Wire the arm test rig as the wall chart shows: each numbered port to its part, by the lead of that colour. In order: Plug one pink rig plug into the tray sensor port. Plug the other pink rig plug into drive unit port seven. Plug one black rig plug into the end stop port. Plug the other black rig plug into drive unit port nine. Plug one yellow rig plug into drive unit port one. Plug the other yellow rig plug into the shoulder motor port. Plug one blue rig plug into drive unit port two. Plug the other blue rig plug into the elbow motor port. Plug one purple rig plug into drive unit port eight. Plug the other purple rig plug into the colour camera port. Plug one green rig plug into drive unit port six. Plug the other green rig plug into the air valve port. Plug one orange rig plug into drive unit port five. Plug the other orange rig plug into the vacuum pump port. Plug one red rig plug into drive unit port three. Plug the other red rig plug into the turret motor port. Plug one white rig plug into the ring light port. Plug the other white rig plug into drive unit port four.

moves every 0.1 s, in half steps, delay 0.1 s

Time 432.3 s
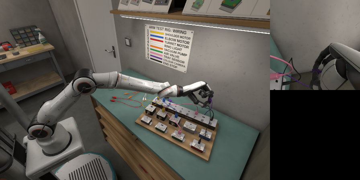C537 R600636396573553457567457561000t522553655i527579658m509565588r485561579l468560572e435578379

R485498506 B504494500
R483498507 B504493500
R480498506 B505492500
R479498507 B506491500
R479498507 B506490500
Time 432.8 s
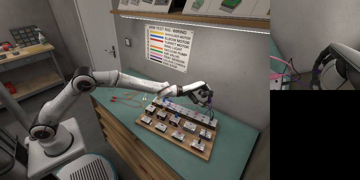C537 R599635396573553457567457561000t522553655i527579658m509565588r485561579l468560572e437575378

R476498510t504512494m500499501 B506490500
R474498511t503511495 B507489500
R472498512 B508488500
R472498510t504513494i501487493 B508488500
R472498510t503511495i500489494 B508487500
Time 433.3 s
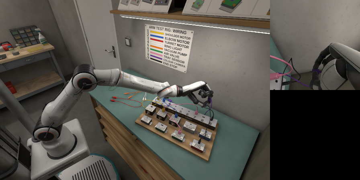C537 R599635396573553457566457561000t522553655i527579658m509564589r485561579l468560572e439571376

R470498511t504513494i501487493 B508487500
R470500511t504516493i503485492 B509487500
R469498514t505518491i504483490 B509486500
R469498514t505520490i504481488 B509486501
R469498509t504518491i499482489 B509486500
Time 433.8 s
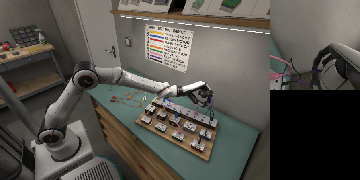C537 R599635396574553458566457561000t523553655i534578658m509564589r485561579l468560572e442566373

R468498512t504517492i495485491m500501499 B509486500
R469498514t505517491i501483490 B509486500
R469500514t505519490i502481488 B509486500
R468498512t506521489i504479487 B509486500
R468498512t506523488m500499501 B509486500
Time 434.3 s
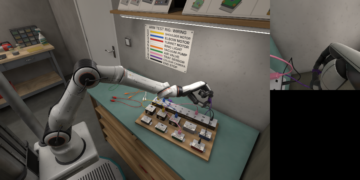C537 R599635396574553458566457561000t522553655i526579658m509565588r485561579l468560572e445562370

R471498513i504478486 B509486500
R472498512 B509487500
R472500510t506521489i504480487 B508487500
R472498510t505517492i502484491m500501498r500501499 B508488500
R472496510t504512494i501488493 B508488500
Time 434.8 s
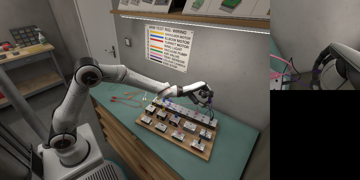C537 R599635395574553458566457561000t522553655i527579658m509564589r485561579l468560572e448559367

R474498511m500500499 B507489500
R477500508t504512495i502489494 B506489500
R477498508t504511495m500500501 B506490500
R480498508 B506491501
R482498509r500499500 B506492501
